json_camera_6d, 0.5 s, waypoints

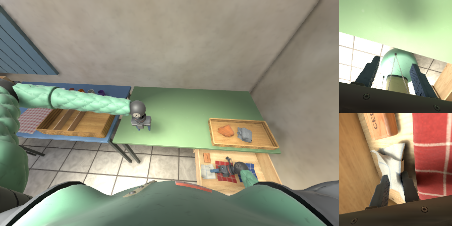R 348 467 903, -70 40 59, 71 46 53, 24. L -168 106 756, 0 61 79, 100 1 0, 58. Base. Head 0 52. Camera 1665, 0 -61 -79
{"right": {"position": [0.348, 0.467, 0.903], "rotation": [0.059, -0.790, 0.610, 0.708, 0.464, 0.532], "gripper": 0.024}, "left": {"position": [-0.168, 0.106, 0.756], "rotation": [0.007, -0.793, 0.609, 1.000, 0.006, -0.005], "gripper": 0.058}, "base": [0.000, 0.000, 0.000], "head": [0.001, 0.908]}

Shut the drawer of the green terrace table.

{"right": {"position": [0.404, 0.432, 0.851], "rotation": [0.061, -0.789, 0.611, 0.838, 0.374, 0.398], "gripper": 0.028}, "left": {"position": [-0.168, 0.106, 0.756], "rotation": [0.007, -0.793, 0.609, 1.000, 0.005, -0.005], "gripper": 0.058}, "base": [0.000, 0.000, 0.000], "head": [0.003, 0.908]}
